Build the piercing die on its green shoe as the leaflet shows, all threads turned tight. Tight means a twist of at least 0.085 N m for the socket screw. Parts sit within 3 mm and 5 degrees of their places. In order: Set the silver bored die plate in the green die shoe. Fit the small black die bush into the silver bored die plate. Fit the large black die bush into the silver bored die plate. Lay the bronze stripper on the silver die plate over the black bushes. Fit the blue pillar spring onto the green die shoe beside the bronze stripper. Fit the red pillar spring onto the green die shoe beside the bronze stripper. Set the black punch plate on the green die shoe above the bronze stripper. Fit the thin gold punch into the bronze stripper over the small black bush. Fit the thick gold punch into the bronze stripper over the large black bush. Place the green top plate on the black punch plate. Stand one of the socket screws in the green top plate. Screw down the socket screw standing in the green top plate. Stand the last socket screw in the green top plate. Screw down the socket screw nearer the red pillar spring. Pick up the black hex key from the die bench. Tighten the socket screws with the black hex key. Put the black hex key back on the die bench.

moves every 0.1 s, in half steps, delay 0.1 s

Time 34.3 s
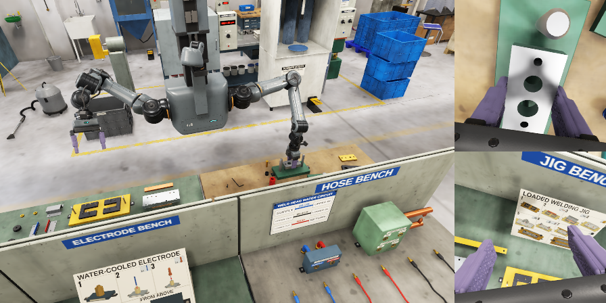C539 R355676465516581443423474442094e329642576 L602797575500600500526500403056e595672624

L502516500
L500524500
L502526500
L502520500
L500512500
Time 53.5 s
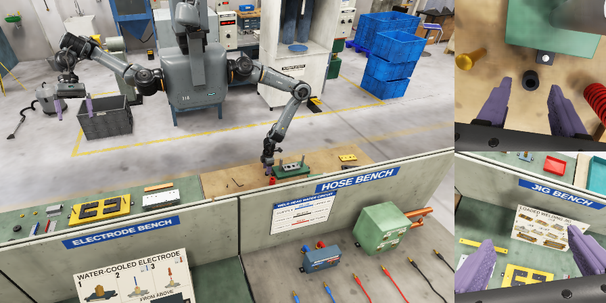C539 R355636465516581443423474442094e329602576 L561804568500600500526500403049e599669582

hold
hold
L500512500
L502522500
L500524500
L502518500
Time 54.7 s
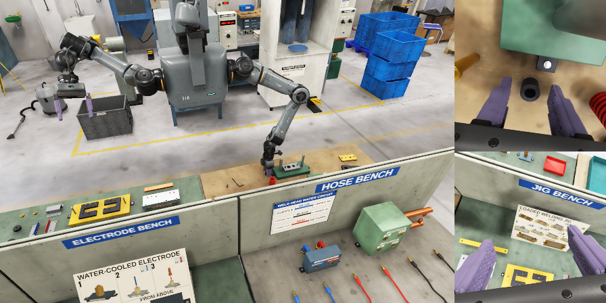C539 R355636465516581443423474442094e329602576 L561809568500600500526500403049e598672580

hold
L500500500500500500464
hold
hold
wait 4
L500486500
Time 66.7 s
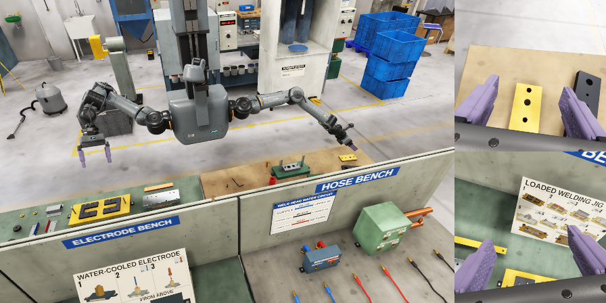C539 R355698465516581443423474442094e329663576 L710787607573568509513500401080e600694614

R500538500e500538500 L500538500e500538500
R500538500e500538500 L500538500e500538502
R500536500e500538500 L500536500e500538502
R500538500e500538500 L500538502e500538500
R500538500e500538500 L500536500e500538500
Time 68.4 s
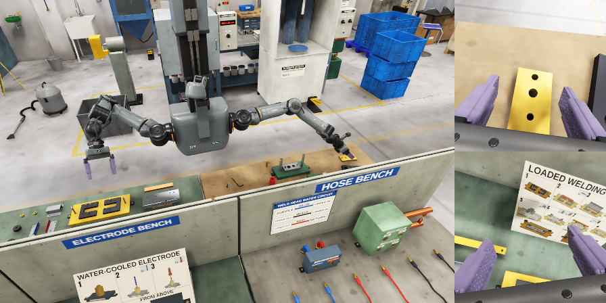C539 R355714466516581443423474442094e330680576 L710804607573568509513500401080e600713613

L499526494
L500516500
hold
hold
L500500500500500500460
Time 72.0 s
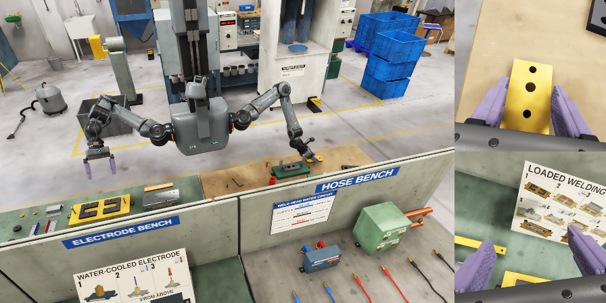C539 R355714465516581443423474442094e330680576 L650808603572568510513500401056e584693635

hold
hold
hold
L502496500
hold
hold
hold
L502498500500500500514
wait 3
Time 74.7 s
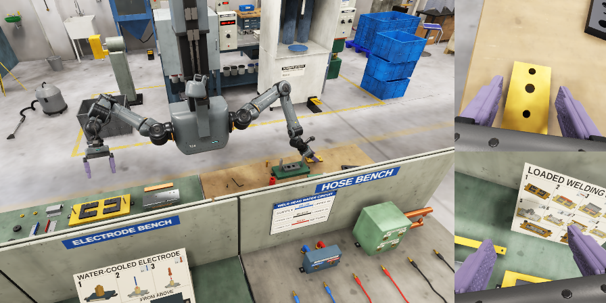C539 R355710465516581443423474442094e330676576 L650805603572568510513500401070e584688636

R500450500e502456500 L500450500e496454503
R500454500e502458500 L500454500e496458503
R500462500e500462500 L500462500e498462502
R500464500e498464500 L500464500e502464498
R500462500e498462500 L500462500e502462498
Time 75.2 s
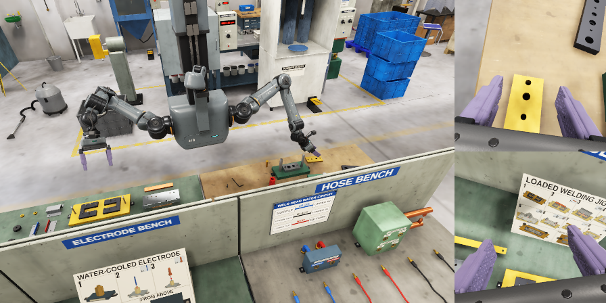C539 R355698465516581443423474442094e330664576 L650792603572568510513500401070e583677636

R500460500e500460500 L500460500e500460500
R500462500e500462500 L500462500e500462500
R500462500e500462500 L500460500e500462500
R500462500e500462500 L500462500e500462500
R500460500e500460500 L500462500e500462500
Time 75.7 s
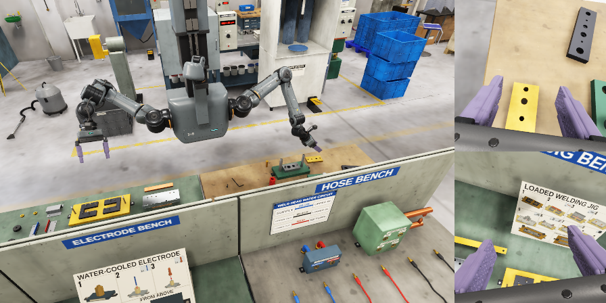C539 R355687465516581443423474442094e330653576 L650781603572568510513500401070e583666636

R500460500e500460500 L500460500e500460500
R500460500e500460500 L500460500e500460500
R500462500e500462500 L500462500e502462498
R500462500e500462500 L500462500e500462500
R500462500e500462500 L500462500e500462500
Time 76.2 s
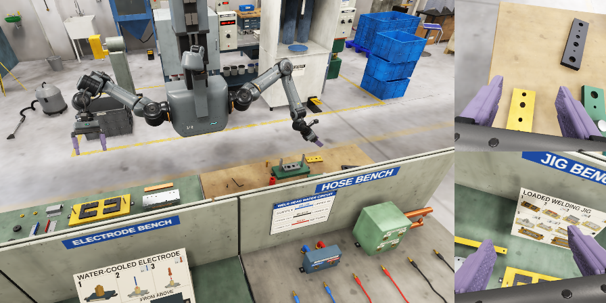C539 R355676465516581443423474442094e330643576 L650771603572568510513500401070e583655636

R500464500e500462500 L500462500e500462500
R500464500e500462502 L500464500e502462498
R500468500e498464502 L500468500e504464497
R500478500e498470502 L500478500e507472495
R500488500 L500490500
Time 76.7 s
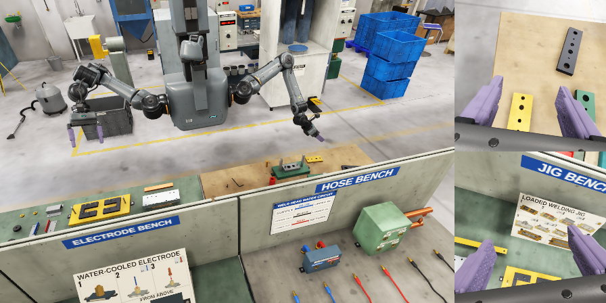C539 R355667465516581443423474442094e330633576 L650761604572568510513500401070e584645636

R500496500
L500498500
hold
hold
L498504502499492506510
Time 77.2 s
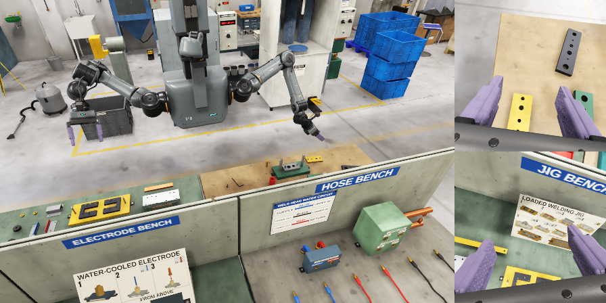C539 R355666465516581443423474442094e330632576 L650760603572568510513500401070e584645636

L498510502499484512500
L498516502496472520500
L493522505493462527500
L491526505488454529500
L491526505486450529500
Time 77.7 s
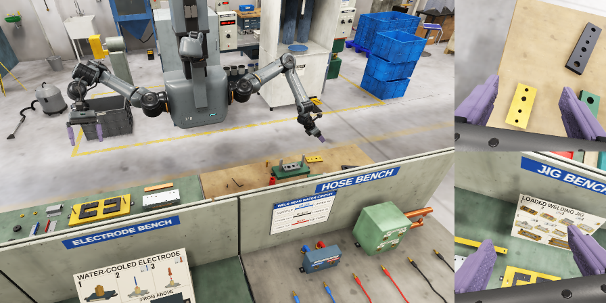C539 R355666465516581443423474442094e330632576 L649765604556580521536500407080e588652633

L492528503487448527500
L494528501485446524500
L492528499481446522500
L492526499482446518500e514528482
L494526499482446514500
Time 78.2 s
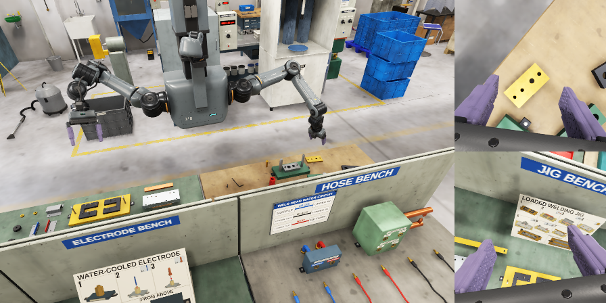C539 R355666465516581443423474442094e330632576 L647772605523593527577500436080e594660626

L496528498480446512500
L496528498481444508500
L496528498483444506500
L498526498483444504500
L500526496486442500500
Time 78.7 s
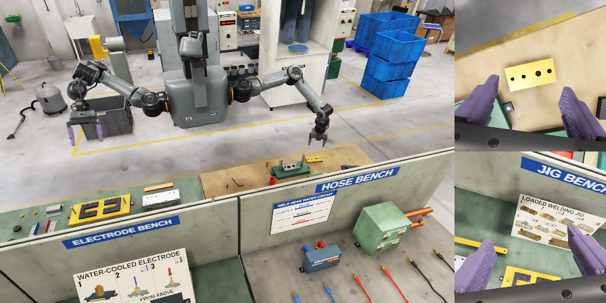C539 R355666465516581443423474442094e330632576 L646780604502599517599500485080e596664622

L500526498488442499500
L500528498488442499500e500518500
L500528498490442499500e498520502
L500528496490442497500
L502526498493442495500
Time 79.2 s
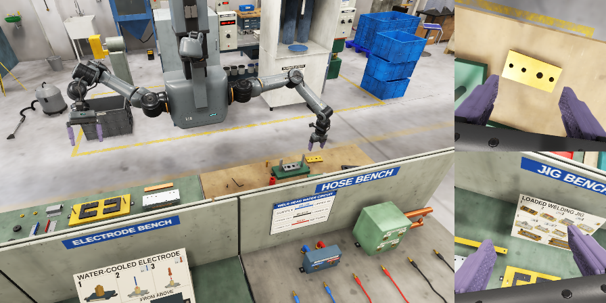C539 R355666465516581443423474442094e330633576 L646788603497600506592500540080e597669622

L502526500495440495500
L502528498496440498500e509500479
L502528498498442498500e514494469
L502526500498442498500e516494470
L502528500498440498500e511502473
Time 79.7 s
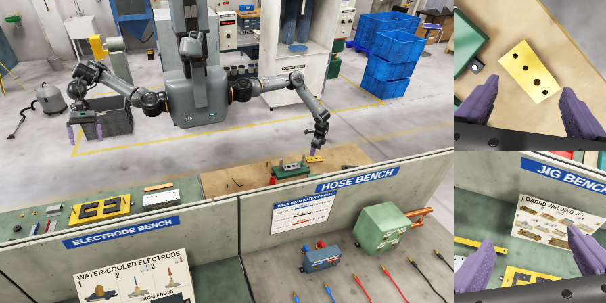C539 R355666465516581443423474442094e330632576 L647796603499600501556500583080e599669616

L502526500500440498500e509504473
L502528500500440498500e512508471
L502526500498444498500e509508475
L500524500500448500500
L502518500500460500500
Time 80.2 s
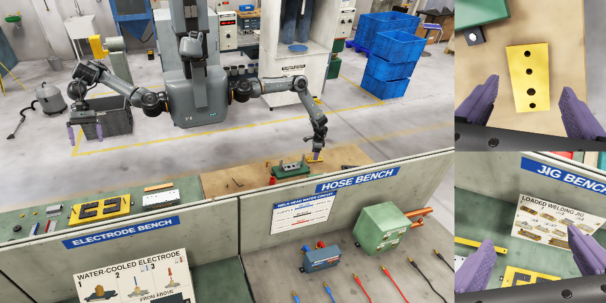C539 R355666465516581443423474442094e330632576 L647803603500600500504500600080e602672609

L500512498500474500500
L500506502500486500500
hold
hold
hold
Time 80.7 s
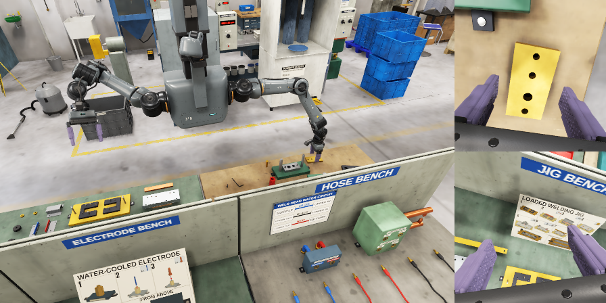C539 R355666465516581443423474442094e330632576 L647805603500600500487500599080e602673607

L502512500
L504524500
L500526498
L500522500
L500512500
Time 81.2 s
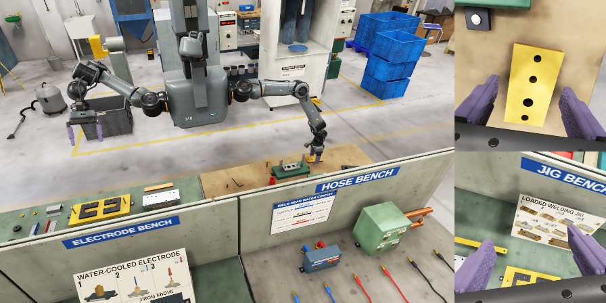C539 R355666465516581443423474442094e330632576 L648811603499600500487500599080e603677603

L500504500
hold
L500500500500500500460
L500500500500500500460
L500500500500500500460
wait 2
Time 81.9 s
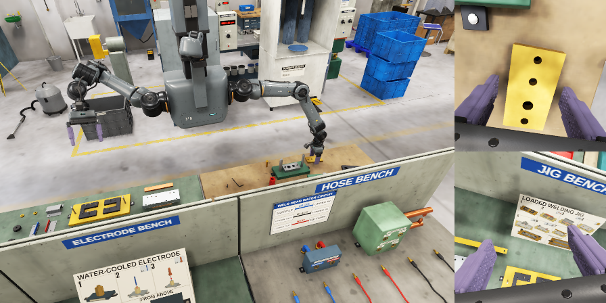C539 R355666465516581443423474442094e330632576 L648811603500600500487500599071e603678602

L500500500500500500460
L500500500500500500490
L500500500500500500490
L500500500500500500490
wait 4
L500484500500502500500
L500466500500508500500
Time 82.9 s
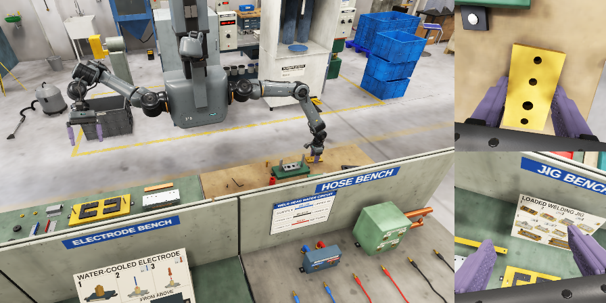C539 R355666465516581443423474442094e330632576 L647810603499600500487500599056e603677603

L504442500500526498500
L502424500500542500500
L498414500500552500500
Re500500498 L496412498500558500500e482444548
L495410495500560502500e481446538
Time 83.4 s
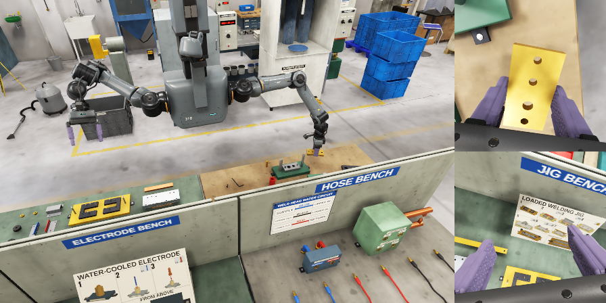C539 R355666465516581443423474442094e330632576 L647791603501600500527500596056e599663617

L493410493500560502500
L489410491498560500500
L485412490500558500500
L480416485500558500500
L472420480500560500500
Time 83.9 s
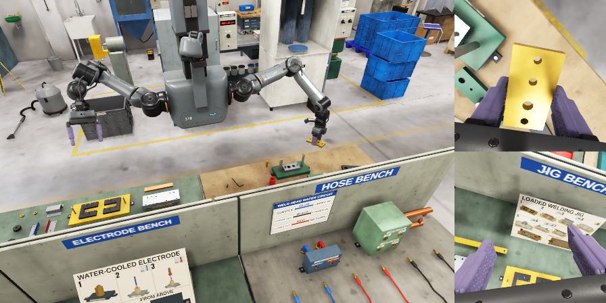C539 R355666465516581443423474442094e329632576 L643767600500600500575500567056e592648626

L463424477500560500500
L455430472500558502500
L446446465500558502500
L436462460500560500500
L429480457500560500500
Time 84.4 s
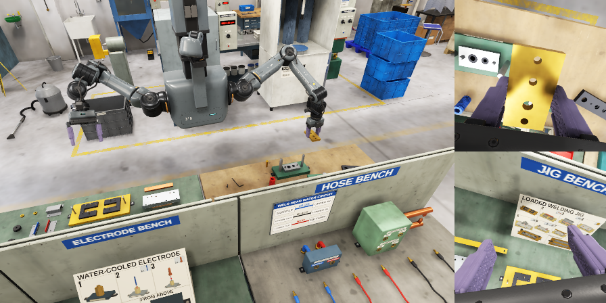C539 R355666465516581443423474442094e329632576 L629751592501600500599499515056e584634630

L427496457500558502500
L431514457500558502500e505504495
L435530460500558500500e513512492
L440546464498558500500
L449558471500560502500
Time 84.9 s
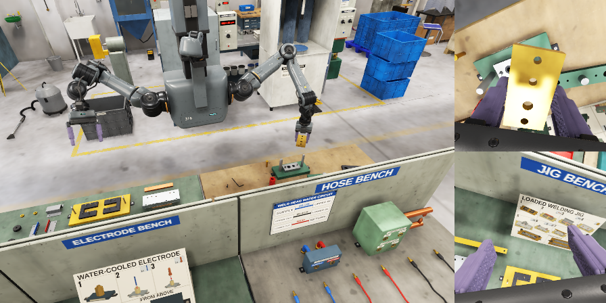C539 R355666465516581443423474442094e329632576 L610758580500600500591500460056e586635627

L463568477500560500500
L472574480500558500500
L479578487500558500500
L485580492500558500500
L491576495500556500500
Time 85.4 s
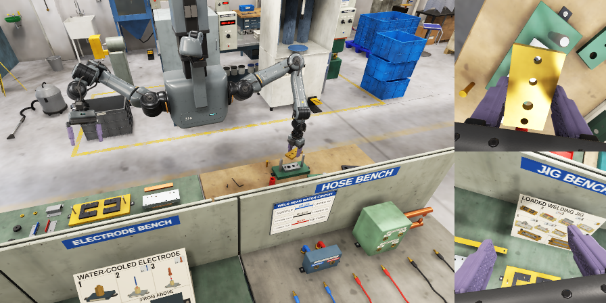C539 R355666465516581443423474442094e329632576 L602780576500600500555500416056e596648617

L494570497500550500500
L498552498500538500500
L500532500500526500500
L502512500500514500500
L502500500
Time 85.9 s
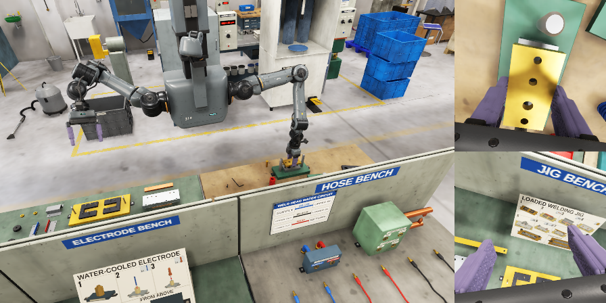C539 R355666465516581443423474442094e329632576 L601793575499600500526500403056e600657612

L502496500
hold
L502498500
L502504500500500498500
L502510500
L502510500
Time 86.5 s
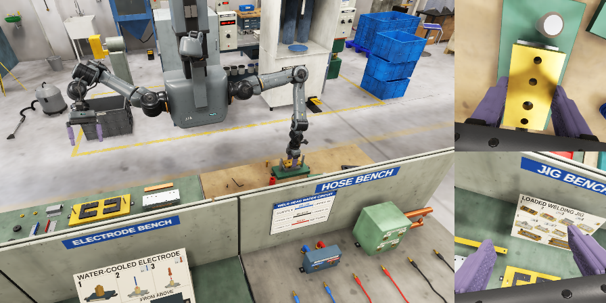C539 R355666465516581443423474442094e329632576 L602795575500600500525500403056e601659611

L502506500
L500504500
L500504500
hold
hold
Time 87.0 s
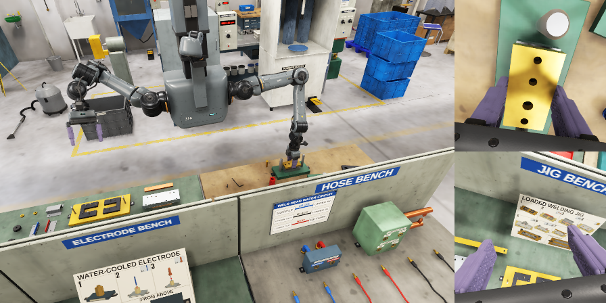C539 R355666465516581443423474442094e329632576 L602797575500600500526500403056e601660610

L502496500
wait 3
L500504500
L500512500
L500512500
L502508500
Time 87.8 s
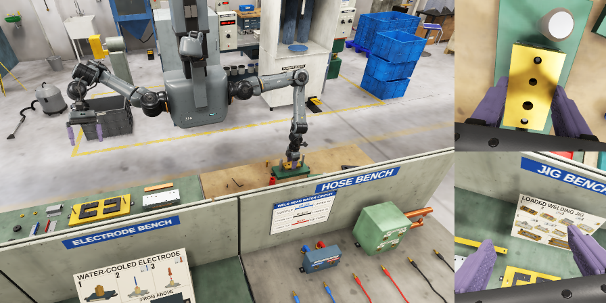C539 R355666465516581443423474442094e329632576 L602799575500600500526500403056e601662609

L502504500
hold
hold
L500502500500500500510
L500502500500500500507
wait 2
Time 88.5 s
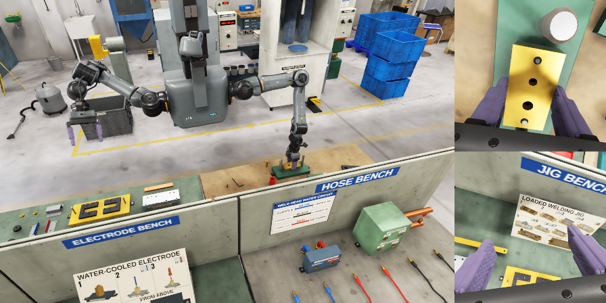C539 R355666465516581443423474442094e329632576 L602800575500600500526500403063e602663609

hold
hold
L500490500
L500474500
L502450500
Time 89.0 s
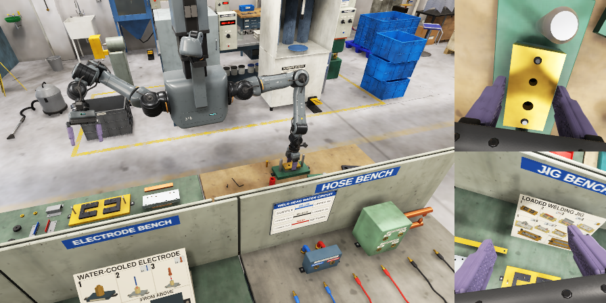C539 R355666465516581443423474442094e329632576 L602799575500600500525500403063e601661610

L500424500
L500408500e475436537
L500406500
L498420500
L498440500
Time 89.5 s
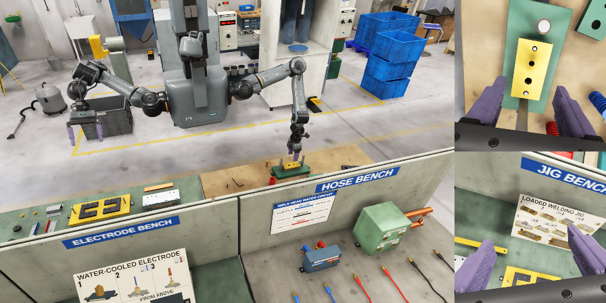C539 R355666465516581443423474442094e329632576 L602777575501600500526500403063e595644619

L500464500
L500486500
hold
hold
B497498500
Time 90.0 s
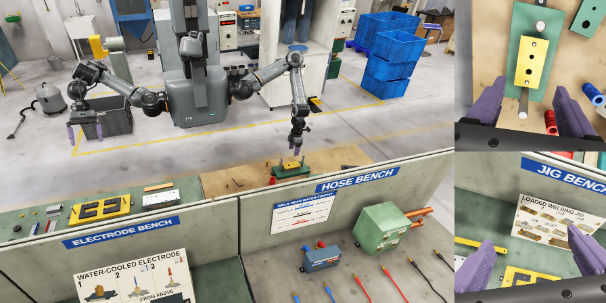C539 R355666465516581443423474442094e329632576 L602770575500600500525500403063e593641620

L500500500 B490493500
B480485500
B469478501
B460472501
B454468501
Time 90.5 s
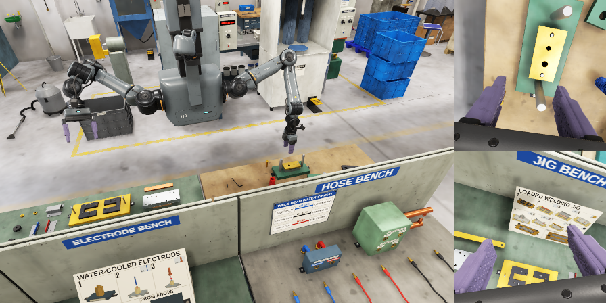C539 R343666475516581443423474442094e317632585 L590770585500600500526500403063e581641630

B451465500
B450464500
B451465501
B455469501
B461473501
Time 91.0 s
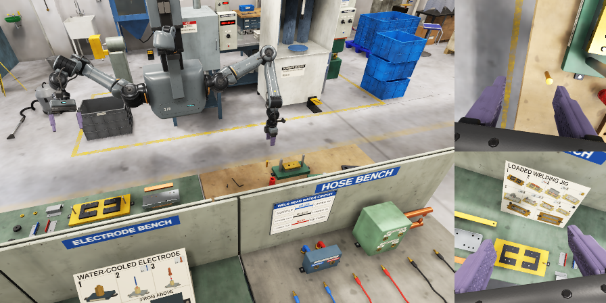C539 R318666495516581443423474441094e291632605 L563770606500600500526500403063e555641651

B470479500
B480485500
B490493500
hold
hold
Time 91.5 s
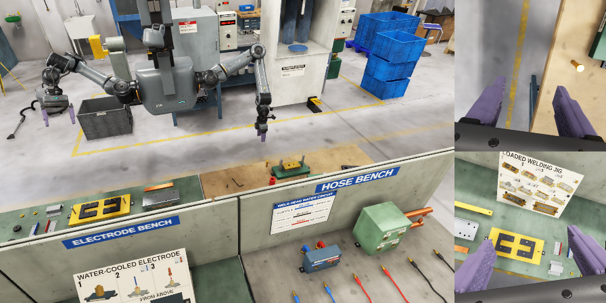C539 R308666503516581443423474441094e282632613 L554770614500600500526500403063e545641658

hold
hold
hold
hold
L505490489500504498493
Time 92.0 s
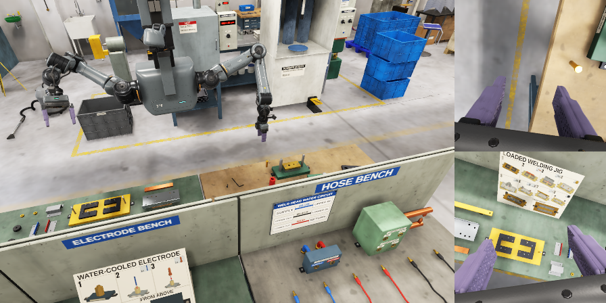C539 R309666502516581443423474441094e282632613 L555770613500600500526500403063e545641658

L513480475501510494500
L528478451501518490500
L541484429503524488500
L549490413502526486500
L552492408502528484500
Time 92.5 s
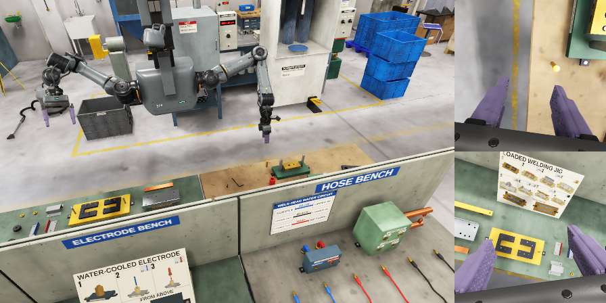C539 R309666502516581443423474441094e282632613 L563766598509600500509500400056e549647653

L552496406500528484500
L552498404500528484500
L552500404498530482500
L553500402496530481500
L553498402496528481500
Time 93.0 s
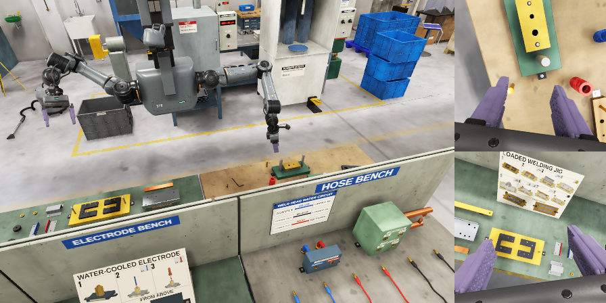C539 R309666502516581443423474441094e282632613 L578765572524597495481500402056e556665641

L553498402496528481500
L552502404494530483500
L553506402492530483500
L550516403492530483500
L548528405492528483500
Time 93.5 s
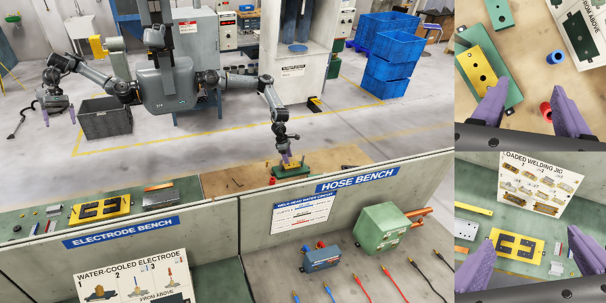C539 R309666502516581443423474441094e282632613 L592767545535592482454500411056e557682628

L543548417490528483500e493542459
L535566430488530484500e492536469
L524580453488528486500
L516582470488526486500
L508566487491520489500
